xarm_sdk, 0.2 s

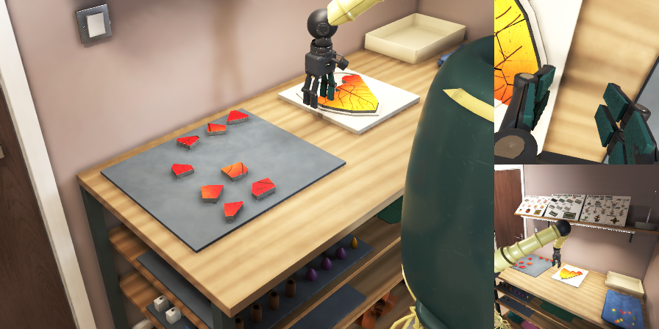R 714 -323 87, 1 -1 -100, 5 100 -1, 62. Base. Camera -217 861 855, 60 -57 -56, -70 -71 -3
arm.set_servo_cartesian([713.7, -322.7, 86.8, -179.6, 0.6, 177.0])
arm.set_gripper_position(468)
base.move(0.0, 0.0, 0.0)

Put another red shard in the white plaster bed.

arm.set_servo_cartesian([694.5, -259.7, 87.1, -180.1, 0.4, 184.5])
